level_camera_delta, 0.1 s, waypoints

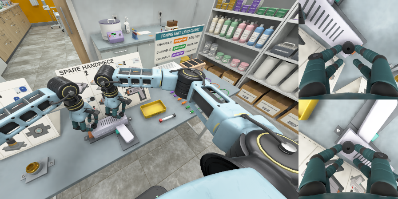R -161 457 348, 0 100 0, -34 0 -94, 23, tips 19 -19 132, 19 20 132, -19 19 131, -19 -19 131. L -280 458 279, 0 100 0, -25 0 -97, 24, tips 19 20 131, 19 -20 131, -19 -19 131, -19 19 131. Base. Camera 534, 0 72 70, 100 0 0

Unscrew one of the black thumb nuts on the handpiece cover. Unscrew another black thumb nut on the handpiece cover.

R499500499500494502485t500506498i500493498m500494499r500506499 L500499500500493498485t500493497i500511496m500510497r500490497 B500500500
